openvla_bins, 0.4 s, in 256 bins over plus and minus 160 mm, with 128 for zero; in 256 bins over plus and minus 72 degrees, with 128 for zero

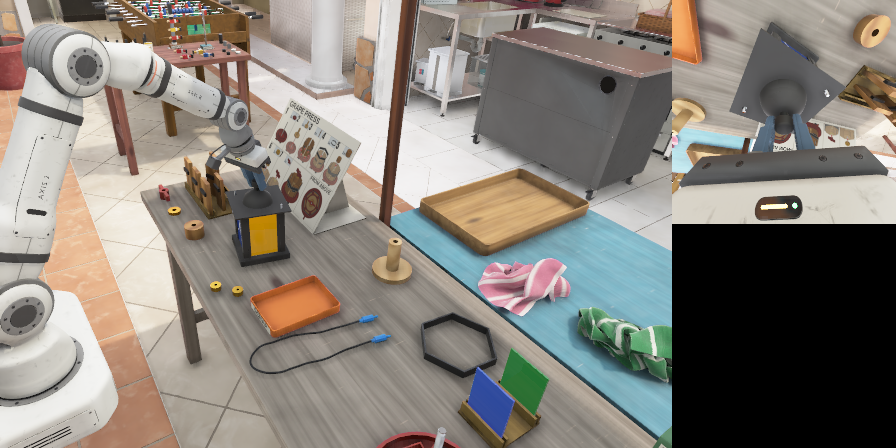R -203 -105 1244, 16 63 76, -83 -32 45, 25. Camera 810, 4 -84 -55

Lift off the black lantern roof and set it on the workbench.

150 98 104 128 132 130 0
